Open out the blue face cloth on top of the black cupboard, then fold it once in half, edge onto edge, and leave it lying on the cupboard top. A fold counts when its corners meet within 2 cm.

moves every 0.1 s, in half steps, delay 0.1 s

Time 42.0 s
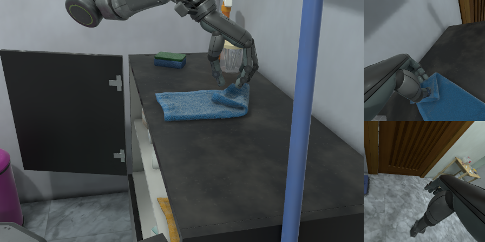C527 R433569219500600500588500453114t518487647i525624648m505625649r485625645l467623622e335527268 L528568444506600499402506521025t518465648i525424649m505423649r485423645l468420630e433536501

hold
L482508504499496497500t500503500i500497500m500497500r500497500l500497500
L466520505498492495500
L463540504498492495500
L473550503
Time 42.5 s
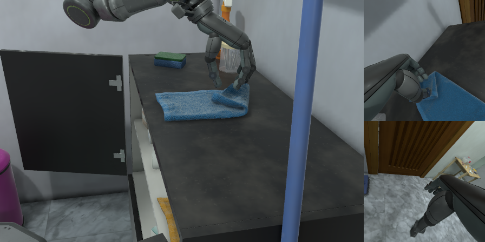C527 R433569219500600500588500453114t518487647i525624648m505625649r485625645l467623622e335527268 L526570444506600499402506519029t518468648i525421649m505421649r485420645l467418630e430537501

L487550502499498497500
L495540502
L497522501
hold
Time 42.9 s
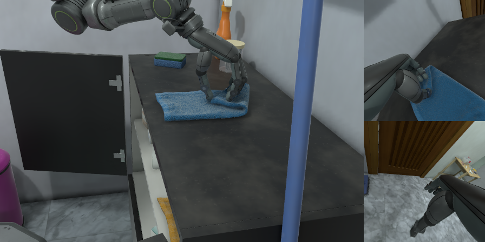C527 R433569219500600500588500453114t518487647i525624648m505625649r485625645l467623622e334527268 L523578444508600498402509517030t518468648i525421649m505420649r485420645l467418630e423541499

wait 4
Li500500501
hold
Lm500500501
Li500499500
hold
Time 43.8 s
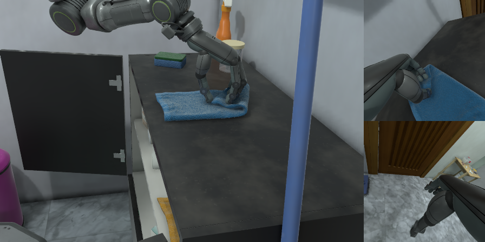C527 R433569219500600500588500453114t518487647i525624648m505625649r485625645l467623622e335527268 L523579445509600498402509517030t518468648i525421650m505420649r485420645l467418630e422541499

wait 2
Li500503500m500503500r500503500l500502500
Lt500496501i500506500m500506500r500506500l500505500
Li500506499m500506499
Lt500496500i500507499m500507499r500506500l500506500
Lt500494500i500506500m500506500r500506500l500506500
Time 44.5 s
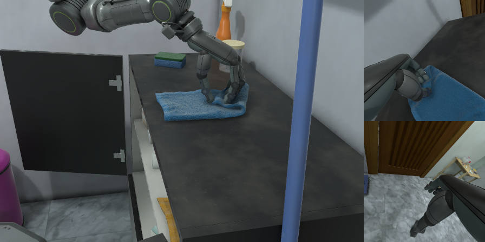C527 R433569219500600500588500453114t518487647i525624648m505625649r485625645l467623622e335527268 L523579445509600498402509517022t518465648i525426649m505426649r485425645l467422630e422541499

Lt500494499m500505500r500506500l500506500
Lt500495500i500505500m500505500r500506500l500506500
Lt500494500i500506500m500506500r500506499l500506500
Li500506500m500506500r500506499l500506500
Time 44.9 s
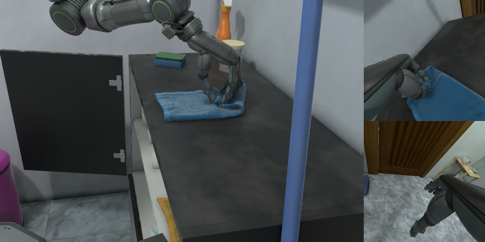C527 R433569219500600500588500453114t518487647i525624648m505625649r485625645l467623622e335527268 L523579445509600498402509517011t518461648i525431650m505432650r485433645l467430630e422541499

Lt500493499i500507499m500507499r501506500l500506500
Lt500492499i500509499m500507499r501505500l500506500
Lt500496499m500507499r500505500l500505500
Lt500494499i500504499m501503499
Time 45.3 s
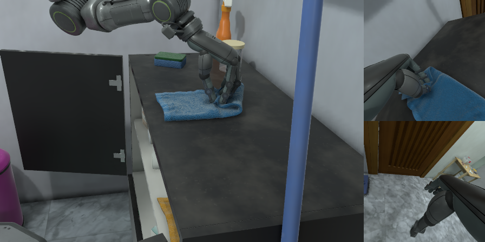C527 R433569219500600500588500453114t518487647i525624648m505625649r485625645l467623622e335527268 L523579445509600498402509517006t517459649i525435650m504436650r485439645l467437630e422541499

Lt502481494i499510496m501506497
Lt503469489i498515494m501508495
Lt504463485i498520492m501511495
hold
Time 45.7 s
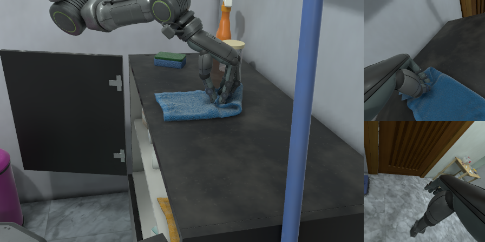C527 R433569219500600500588500453114t518487647i525624648m505625649r485625645l467623622e335527268 L523579445509600498402509517002t517457649i525437650m505438650r485442645l467440630e422541499

L502492501
L504478499m500511494
L511460498t504464485m500512494
L513448498
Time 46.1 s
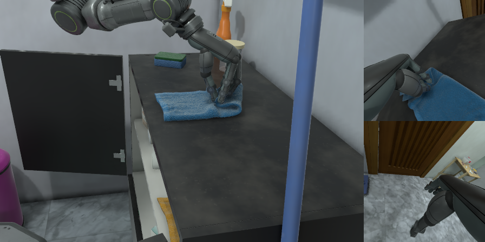C527 R433569219500600500588500453114t518487647i525624648m505625649r485625645l467623622e335527268 L523577444509600498402509517000t517456649i532441649m505438650r485442645l467440630e423541499

L511456500
hold
hold
hold
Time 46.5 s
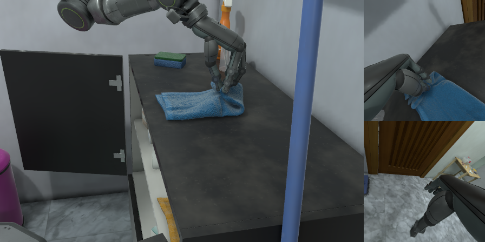C527 R433569219500600500588500453114t518487647i525624648m505625649r485625645l467623622e335527268 L525571444509600498402509517000t517455649i532441649m504438650r485442645l467440630e427539501

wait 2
L494510500501500496500
L489524500500500494500
L487534502499500491500
L488536504
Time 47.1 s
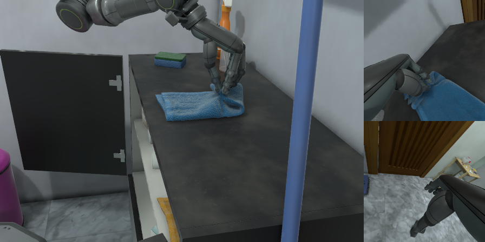C527 R433569219500600500588500453114t518487647i525624648m505625649r485625645l467623622e334527268 L525572444509600498402510517000t517455649i532441649m504438650r485442645l467440630e426540500

L490534505499500496500
L492528504
hold
L496508501
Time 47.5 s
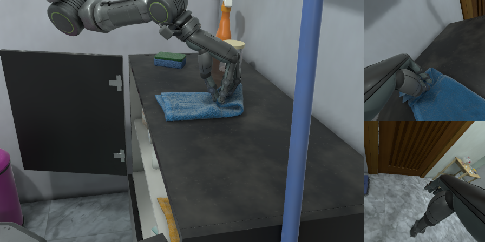C527 R433569219500600500588500453114t518487647i525624648m505625649r485625645l467623622e335527268 L523579444513599498402513517000t517455649i532441649m504438650r485442645l467440630e421542499

hold
hold
L499502502500500500500
Lt505466485m501511494
Lt502486496i494502499m500494500r499486504l496488503
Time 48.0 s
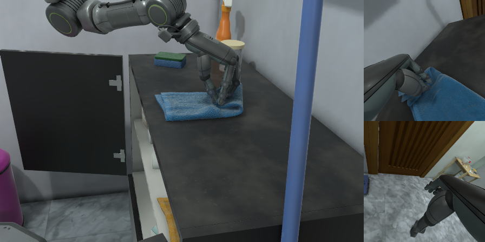C527 R433569219500600500588500453114t518487647i525624648m505625649r485625645l467623622e335527268 L523579444514599498402514517000t517455649i532441649m504438650r485442645l467440630e420542499

L501502503t501527503i495469505m500462503r497459506l496463502
L502502501t502555499i497445501m501448501r499440500l498448495
L504502501t503559497i498442496m501447497r501452497l504458492
L504502501t502546492i495456491m502463494r504471494l503479493
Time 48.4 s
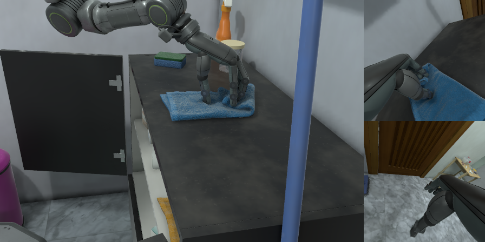C527 R433569219500600500588500453114t518487647i525624648m505625649r485625645l467623622e335527268 L523579444514599498403514517072t517487651i528400654m504396653r483392649l463395630e420542499

L503504503t501530491m501480495r502488496l503489495
L502502501t500519493i498497499m500497499r501496498l501493496
L502500501t500509496i501505502m499504501
L502498501t500501499i502506503m499506502
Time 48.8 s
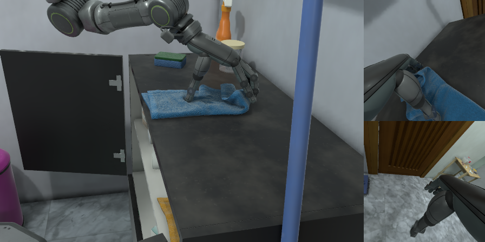C527 R433569219500600500588500453114t518487647i525624648m505625649r485625645l467623622e335527268 L524580444513599498402513517114t519526642i524371646m505371648r485374644l467379624e421542499

L504498501t500497501m500503501
L504498499t500494502
L504498499t499492503
Lt499491503
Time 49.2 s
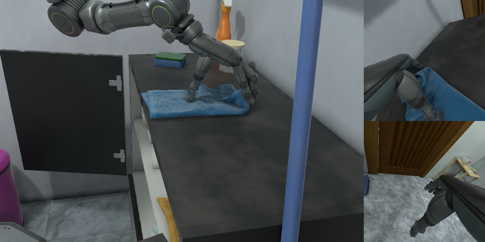C527 R433569219500600500588500453114t518487647i525624648m505625649r485625645l467623622e335527268 L525580444513599498402513517114t519523643i525377649m505375649r486374644l467381625e421542498

L504500501t499491503
L504500501t500491503
L504500499t500491503
L504500499t501491503
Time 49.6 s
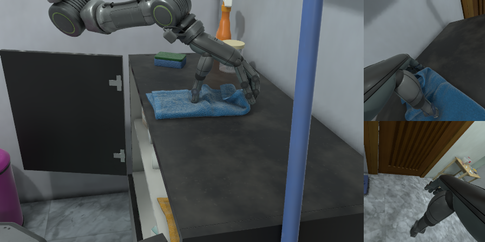C527 R433569219500600500588500453114t518487647i525624648m505625649r485625645l467623622e335527268 L526580444513599498402513517114t518515645i525377649m505375649r486374644l467381625e422542498

Lt501492502
L504500501
Lt500496501
L504500501t500499500
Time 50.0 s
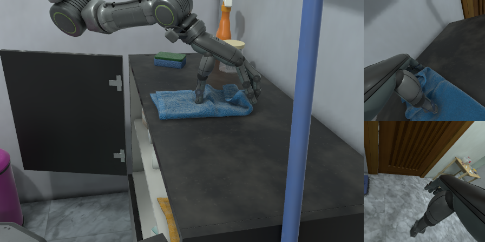C527 R433569219500600500588500453114t518487647i525624648m505625649r485625645l467623622e335527268 L526580444513599498402513517114t518508648i525377649m505375649r486374644l467381625e423542498

Lt500500499
L504500501
Lt500499500
L504500499
